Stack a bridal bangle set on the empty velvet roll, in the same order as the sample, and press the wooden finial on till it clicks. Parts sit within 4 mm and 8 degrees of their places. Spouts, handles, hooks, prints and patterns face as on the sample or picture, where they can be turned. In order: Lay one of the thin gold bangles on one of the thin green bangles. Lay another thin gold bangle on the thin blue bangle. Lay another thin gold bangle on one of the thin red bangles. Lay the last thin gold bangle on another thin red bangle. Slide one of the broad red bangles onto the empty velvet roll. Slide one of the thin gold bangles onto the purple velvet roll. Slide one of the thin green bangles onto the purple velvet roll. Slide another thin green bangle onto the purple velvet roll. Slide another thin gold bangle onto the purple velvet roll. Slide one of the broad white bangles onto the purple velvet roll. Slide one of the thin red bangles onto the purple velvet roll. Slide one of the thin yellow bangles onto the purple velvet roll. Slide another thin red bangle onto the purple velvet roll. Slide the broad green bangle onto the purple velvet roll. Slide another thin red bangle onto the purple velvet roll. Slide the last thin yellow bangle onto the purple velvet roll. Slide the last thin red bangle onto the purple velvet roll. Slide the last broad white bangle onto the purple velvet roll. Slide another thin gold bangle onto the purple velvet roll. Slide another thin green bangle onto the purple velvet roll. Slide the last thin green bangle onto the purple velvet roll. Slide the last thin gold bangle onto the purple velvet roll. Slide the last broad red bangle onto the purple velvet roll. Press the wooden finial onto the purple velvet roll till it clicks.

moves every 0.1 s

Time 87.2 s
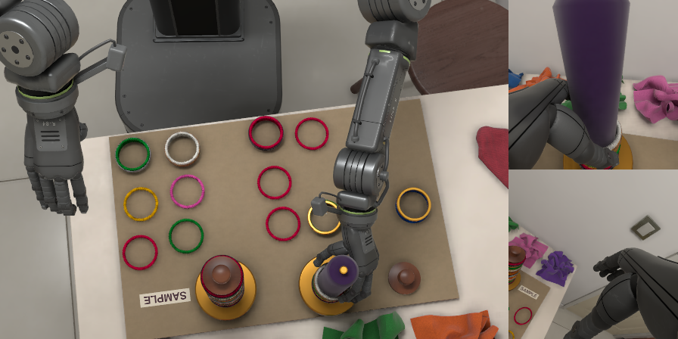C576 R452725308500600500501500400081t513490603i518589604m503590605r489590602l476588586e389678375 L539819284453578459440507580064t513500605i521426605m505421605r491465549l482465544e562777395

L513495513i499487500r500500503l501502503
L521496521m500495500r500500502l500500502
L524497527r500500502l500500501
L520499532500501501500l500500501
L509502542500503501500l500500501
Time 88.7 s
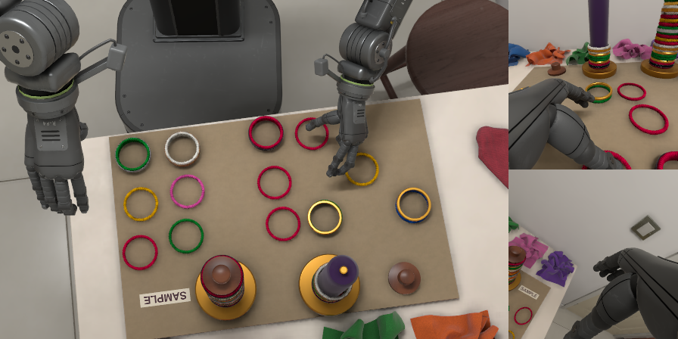C576 R452725308500600500501500400081t513490603i518589604m503590605r489590602l476588586e389678375 L536829347444578470460507591081t513508604i520413605m505413605r492466555l482467550e580772445

L488516530501504500500
L492513515
hold
L499501502500500500500
hold
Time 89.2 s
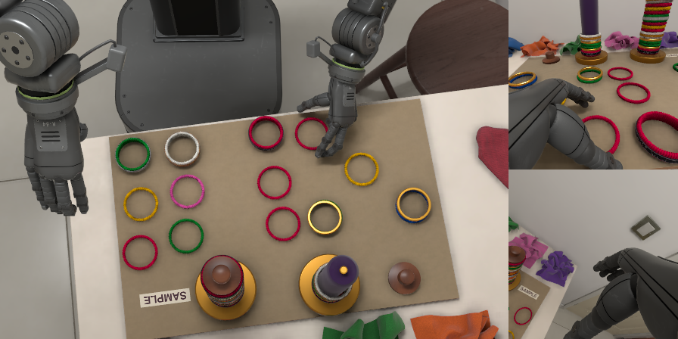C576 R452725308500600500501500400081t513490603i518589604m503590605r489590602l476588586e389678375 L533834354443578472463506593081t513508604i520413605m505413605r492466555l482467550e578773451

L500499501
hold
hold
hold
L500499500
L500499500
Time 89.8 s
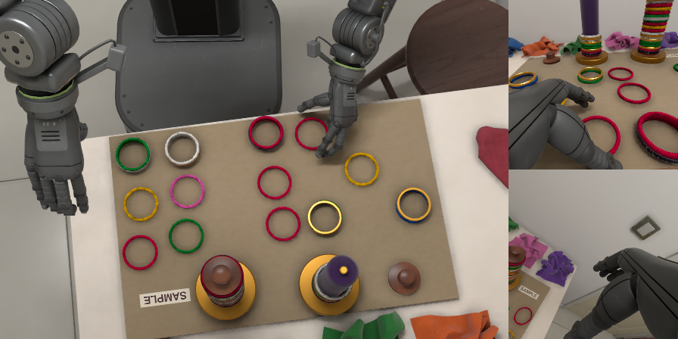C576 R452725308500600500501500400081t513490603i518589604m503590605r489590602l476588586e389678375 L533834354443578472463506593081t513508604i520413605m505413605r492466555l482467550e578773451

hold
hold
L499506500t500494501i500502500m500503500
L499511500t500488501i500508500m500508500
Lt500485501i500512500m500512500
L499502501i500512500m500512500
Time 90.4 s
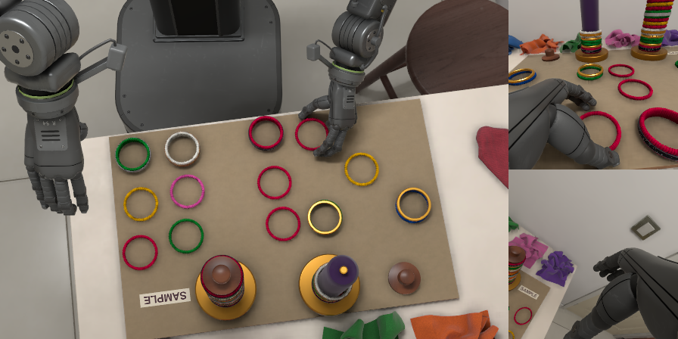C576 R452725308500600500501500400081t513490603i518589604m503590605r489590602l476588586e389678375 L533837354443578472463506593063t514497605i520423605m506421605r492466555l482467550e577774450

Lt499495500i500505500m500507500
Lt499500500i500505500m499500500
Lt499493500i500501500m499502500
Lt500491500i500501500r500500497l501500498
Lm500503500
Lt500493500m500504500
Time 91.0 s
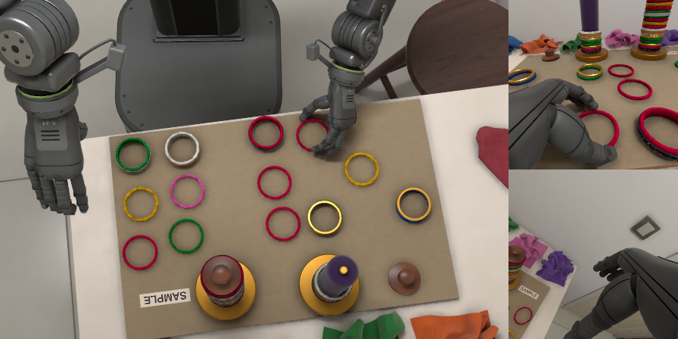C576 R452725308500600500501500400081t513490603i518589604m503590605r489590602l476588586e389678375 L533837354444578472463506593056t514494605i520428605m505421605r492466553l482467548e577774450

L500497500t499495500r500500498l500500498
L500494500r500500498
L500484495
L501473488500499500500
L502463474500498500500t500495500m500505500r500499498l500499499e516488477
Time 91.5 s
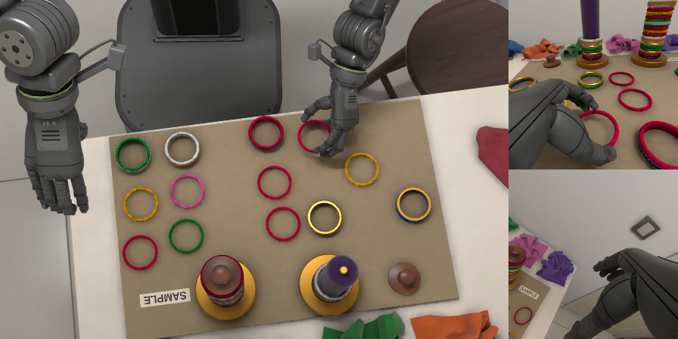C576 R452725308500600500501500400081t513490603i518589604m503590605r489590602l476588586e389678375 L533830351444578472462506592056t513494605i520428605m505421605r492466551l482467546e579772449

L502457462500496500500e516490467
L503455455500495500500e513492461
L502453454499495500500e509495460
L502452454499494500500
L501451456499494500500
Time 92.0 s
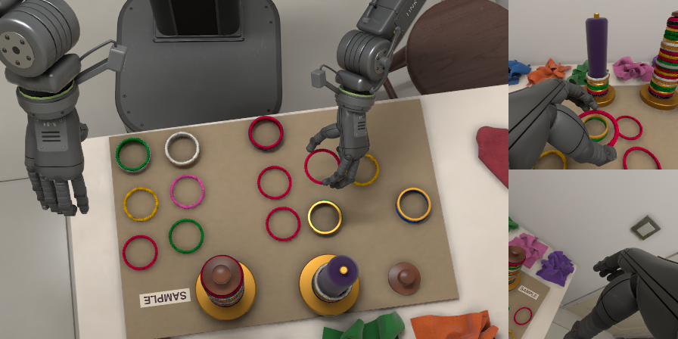C576 R452725308500600500501500400081t513490603i518589604m503590605r489590602l476588586e389678375 L534810330446578467455506589056t513494605i520428605m505421605r492465549l482466545e584769433

L501450457500494500500
L500449458500494500500
L501449458500493500500
L501450457499493500500
L502452456499494500500
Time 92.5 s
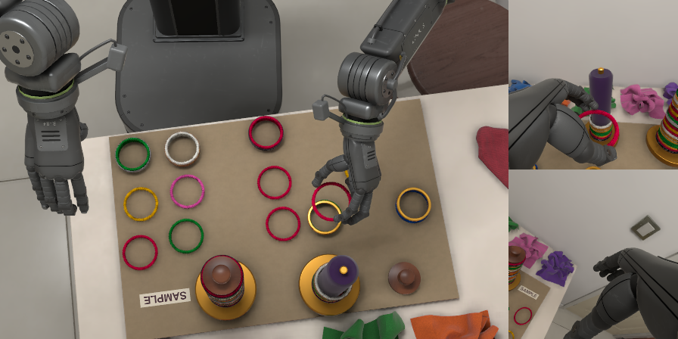C576 R452725308500600500501500400081t513490603i518589604m503590605r489590602l476588586e389678375 L535788310450578462446506584056t513494605i520428605m505421605r492465549l482466545e582769414

L502455454499494500500
L504466453500495500500e481493453
L505480453500496500500e480493457
L506496456499497499500e480496465
L506507463
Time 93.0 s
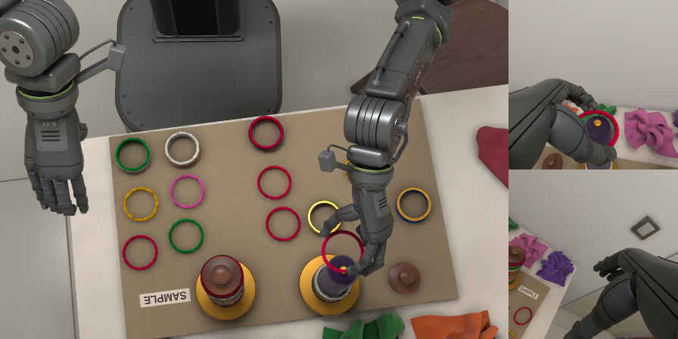C576 R452725308500600500501500400081t513490603i518589604m503590605r489590602l476588586e389678375 L538777289452578459441506581056t513494605i520428605m505421605r492465549l482466545e574767394

L504508477499498500500
L502505490
hold
hold
hold
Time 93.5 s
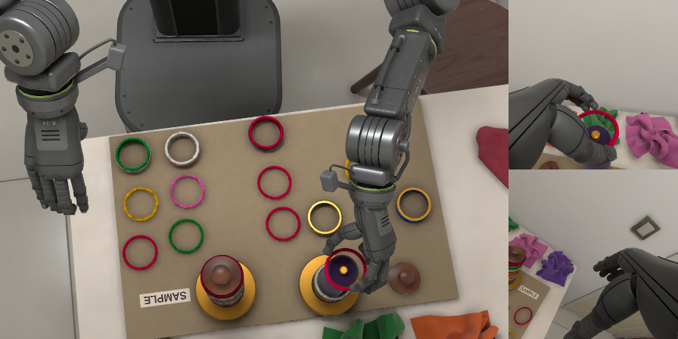C576 R452725308500600500501500400081t513490603i518589604m503590605r489590602l476588586e389678375 L538779284452577458440506580056t513494605i520428605m505421605r492465549l482466545e570767391

hold
hold
L499502501
L498505502500500499500
L498510502
L499515501
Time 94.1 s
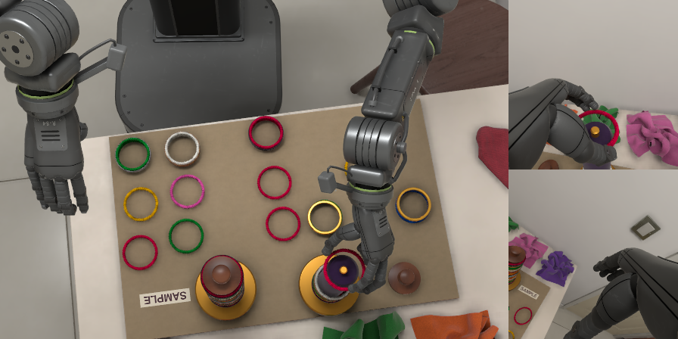C576 R452725308500600500501500400081t513490603i518589604m503590605r489590602l476588586e389678375 L538782284453578458440506580056t513494605i520428605m505421605r492465549l482466545e570768391

L499519501
L499523501
L499529501
L500536501
L500541502
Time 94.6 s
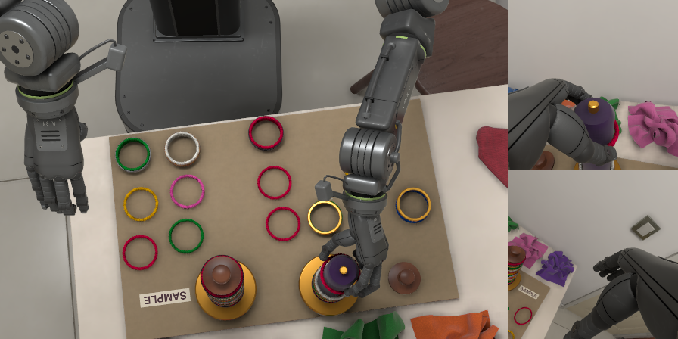C576 R452725308500600500501500400081t513490603i518589604m503590605r489590602l476588586e389678375 L538795284453578459440506580056t513494605i520428605m505421605r492465549l482466545e568772393

L500542502
L500543502
L499542501
L499537501e490507499
L499529501
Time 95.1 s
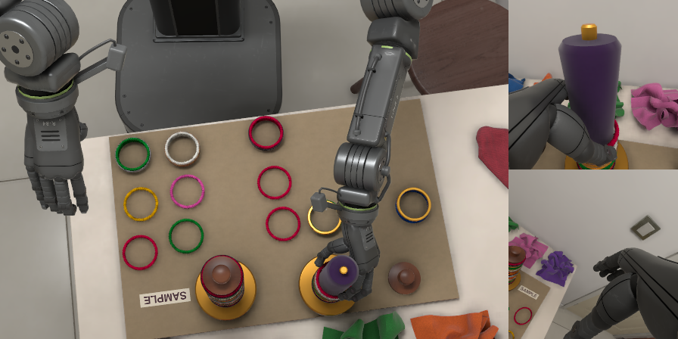C576 R452725308500600500501500400081t513490603i518589604m503590605r489590602l476588586e389678375 L538814284453578459440506580056t513494605i520428605m505421605r492465549l482466545e563777395

L500518502
hold
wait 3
Lt500496500m499504500
L499499500t500499500m500501500
Lt500501500m500499500
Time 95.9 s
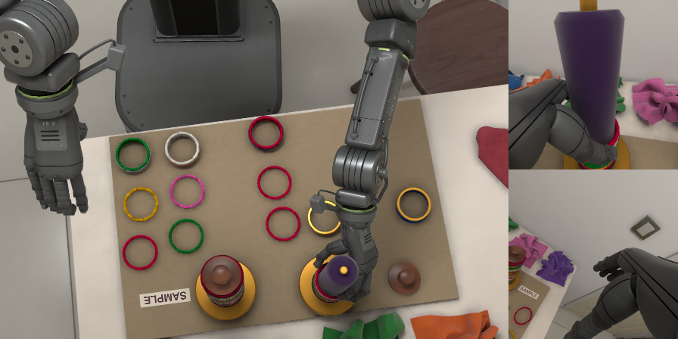C576 R452725308500600500501500400081t513490603i518589604m503590605r489590602l476588586e389678375 L538817284453578458440507580057t514494605i520428605m506421605r492465549l482466545e562778395

L500498501t500501500i500498500m500499500
Lt500502500i500497500m500498500
L501496502t500503500i500496500m500497500
L502495503t499507500i500493500m500494500r500500501l500500501
L504495506t499512499i500488499m500492500r500501502
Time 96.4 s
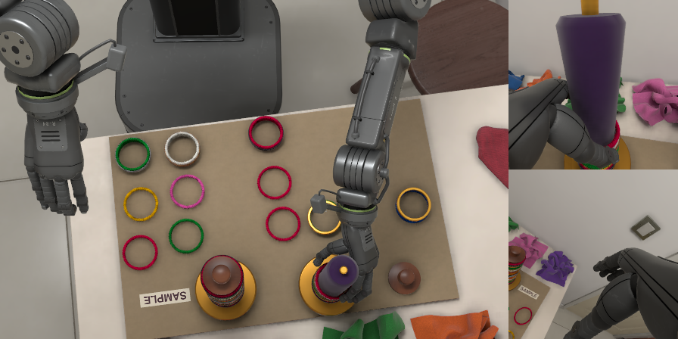C576 R452725308500600500501500400081t513490603i518589604m503590605r489590602l476588586e389678375 L539816284453578458440506580065t514498605i520423605m506417605r492465550l482466545e562778395

L512495512i500490500r500502503l500500502
L520496519r500502503
L525497526t499503500i500498500m500501500
L524500532r500500502l500500501
L519507541r500499502l501501503
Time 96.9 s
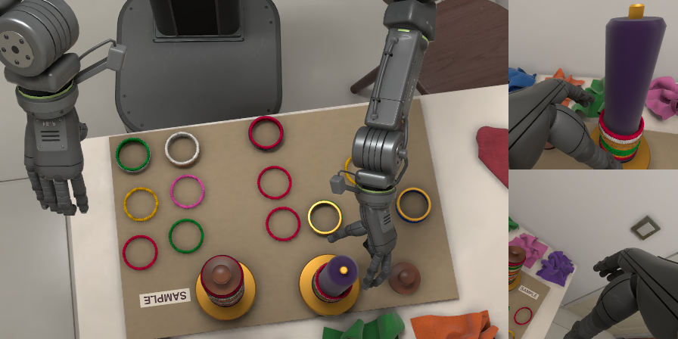C576 R452725308500600500501500400081t513490603i518589604m503590605r489590602l476588586e389678375 L547815293453578458440507580081t513509604i520413605m506412605r492467553l482466547e571776404

L512514549r500499502
L508520554
L507524556
L508524557
L510522557e510494548
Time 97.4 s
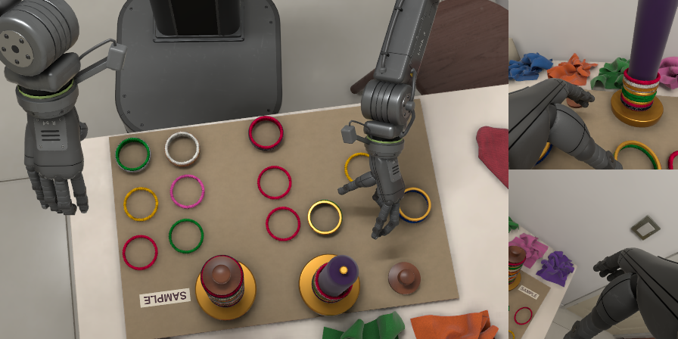C576 R452725308500600500501500400081t513490603i518589604m503590605r489590602l476588586e389678375 L552824317453578458440507580081t513509604i520413605m506412605r492466555l483467550e577777425

L510519556
L509517551
L504518538
L500518523
L498513510
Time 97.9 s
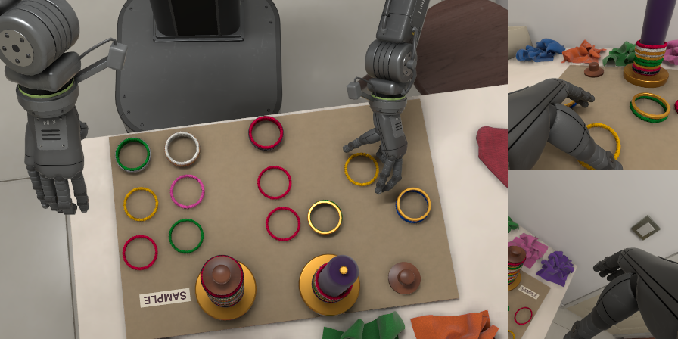C576 R452725308500600500501500400081t513490603i518589604m503590605r489590602l476588586e389678375 L556832336453578458440507580081t513509604i520413605m506412605r492466555l483467550e578775442

hold
L499501501
hold
hold
hold
hold
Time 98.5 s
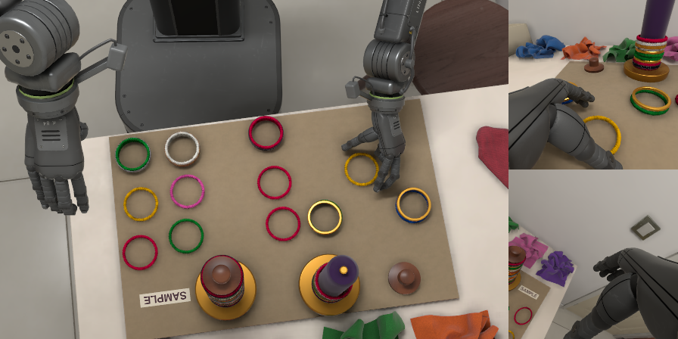C576 R452725308500600500501500400081t513490603i518589604m503590605r489590602l476588586e389678375 L556834337453578458440506580081t513509604i520413605m506412605r492466555l483467550e577776443

L499498501
hold
hold
hold
L499506501t500495501i500503501m500503500
L499512500t500489501i500508501m500508500
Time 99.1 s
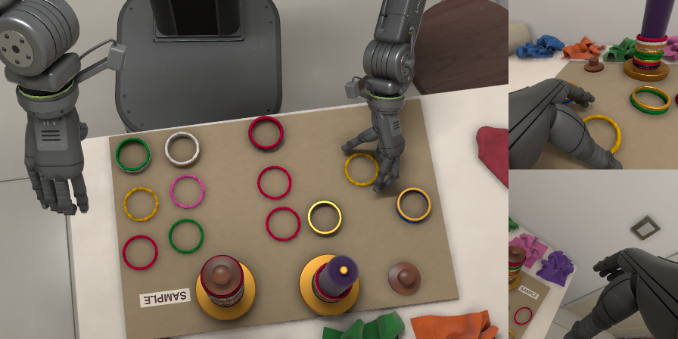C576 R452725308500600500501500400081t513490603i518589604m503590605r489590602l476588586e389678375 L555835337453578458440506580079t513506604i520414605m506414605r492466555l483467550e577776443

L499509500t500487500i500511500m500512500
L499502501t500489500i500509499m500512500
L499499501500500500500t499491500i500508499m500506500
Lt499498500i500504500m500501500
Lt499496500i500501500m500501500
Lt500491500i500501500m499504500r500500498l500500498
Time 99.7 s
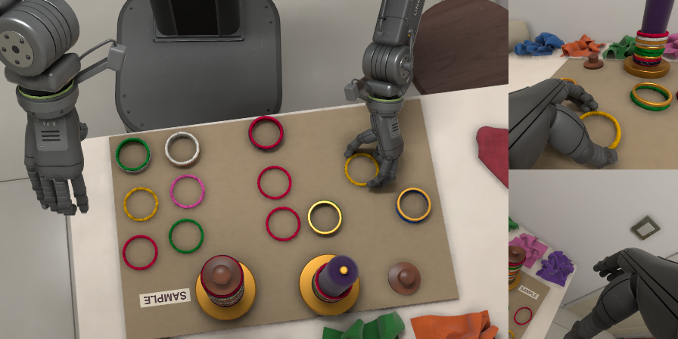C576 R452725308500600500501500400081t513490603i518589604m503590605r489590602l476588586e389678375 L555837337453578459440506580058t513496604i520428605m506424605r492466555l483467550e576777443

hold
Lt500493500r500500497l500500498
L500497501l500500498
L500494500r500500498l500500498
L499484497m500506499r500500498l500500498
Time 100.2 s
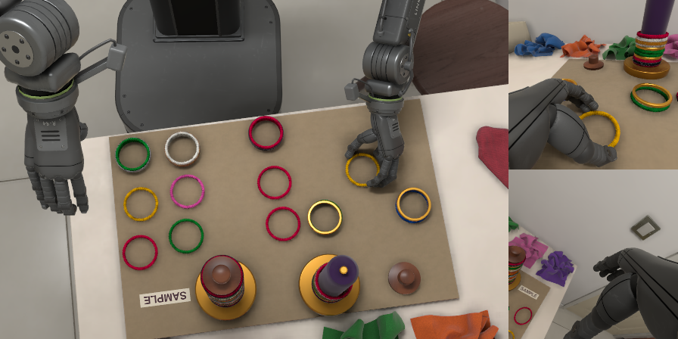C576 R452725308500600500501500400081t513490603i518589604m503590605r489590602l476588586e389678375 L555836337453578459440506580056t513494605i520429605m505423605r492467552l482467547e576777443

L497474492
L494463483
L490456474
L488451467t499494500m501505500r500499499l500499499e513488469
L487450466
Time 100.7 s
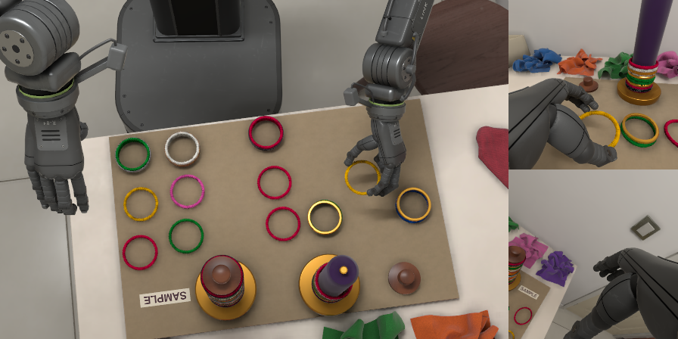C576 R452725308500600500501500400081t513490603i518589604m503590605r489590602l476588586e389678375 L553820328453578459440506580056t513494605i520429605m505423605r492466551l482466546e581773436

L488449467
L488448469
L487447470
L487447471
L487448471
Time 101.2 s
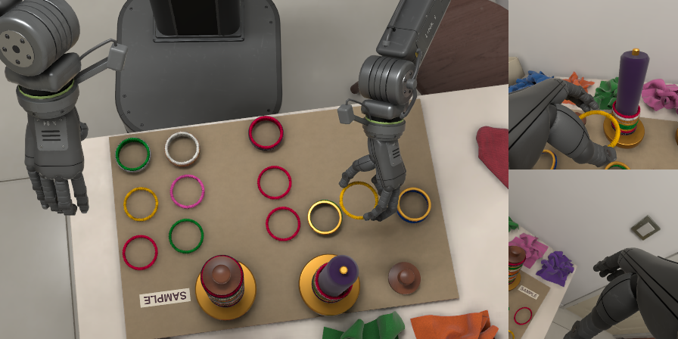C576 R452725308500600500501500400081t513490603i518589604m503590605r489590602l476588586e389678375 L547797313453578459440506580056t513494605i520429605m506423605r492466550l482466545e583769420

L487449469
L487452466e490493456
L487458463
L488471462
L488485461
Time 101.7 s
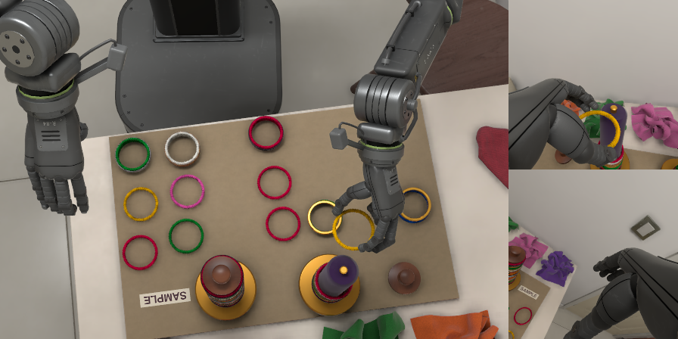C576 R452725308500600500501500400081t513490603i518589604m503590605r489590602l476588586e389678375 L542777297453578459440506580056t513494605i520429605m506423605r492466550l482466545e578767401

L490500463
L491508468
L494508480
L497505491
hold
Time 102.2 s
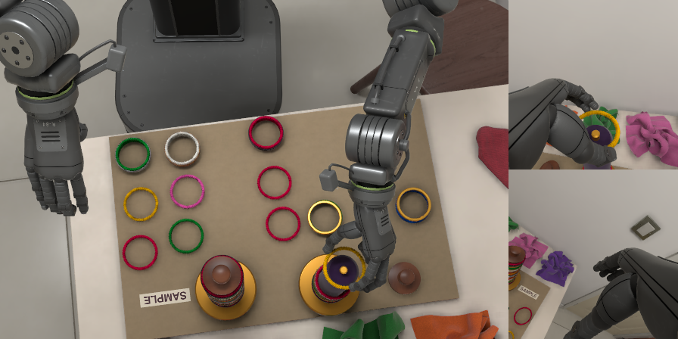C576 R452725308500600500501500400081t513490603i518589604m503590605r489590602l476588586e389677375 L538779284453578459440506580056t513494605i520429605m506423605r492466550l482466545e570767391

hold
hold
hold
hold
L499502501
L499505501
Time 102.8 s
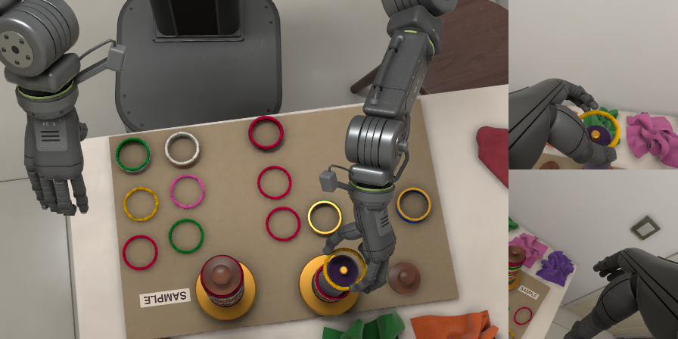C576 R452725308500600500501500400081t513490603i518589604m503590605r489590602l476588586e389678375 L538779284453578459440506580056t513494605i520429605m506423605r492466550l482466545e570768391

L500510501t501495500m499506500r499499499
L500514501
L499518501
L499521502
L500527501
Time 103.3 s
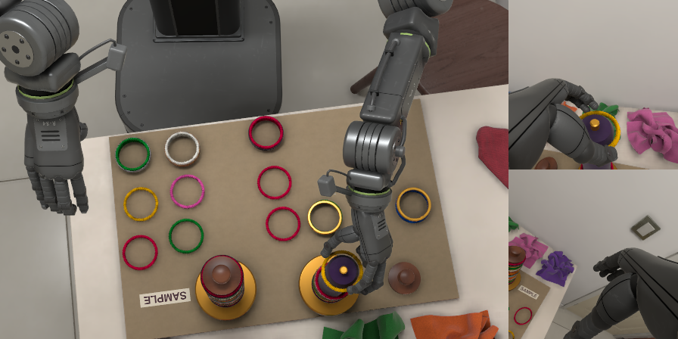C576 R452725308500600500501500400081t513490603i518589604m503590605r489590602l476588586e389678375 L538786284453578459440506580056t514494605i520429605m505424605r491465549l482466545e568770392

L500533502
L499538501e493509504
L499540501t499494500m501505500
L499541501
L500540501
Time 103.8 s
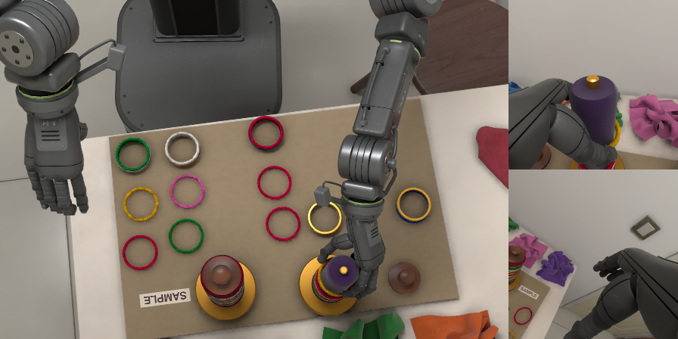C576 R452725308500600500501500400081t513490603i518589604m503590605r489590602l476588586e389677375 L538803284453578459440506580056t513494605i520429605m505423606r491465549l482466545e565774394

L499535502
L499528502
L499517502
hold
hold
